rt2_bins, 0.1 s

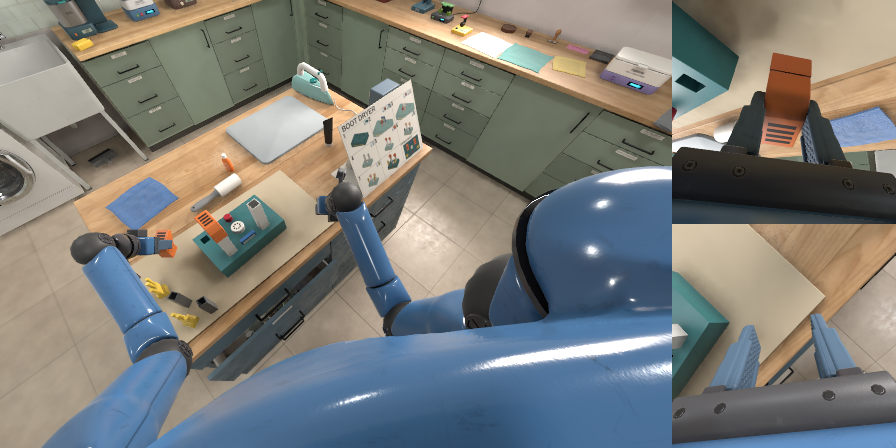R 544 -169 1036, 50 5 -86, -23 -96 -19, 52. L 638 358 993, 47 -17 -87, 35 94 0, 37. Base. Camera 95 -24 1710, 49 -19 -85, -36 -93 0

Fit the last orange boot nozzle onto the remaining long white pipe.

0 128 128 128 128 128 128 113 133 118 141 128 128 136 254 128 128 128
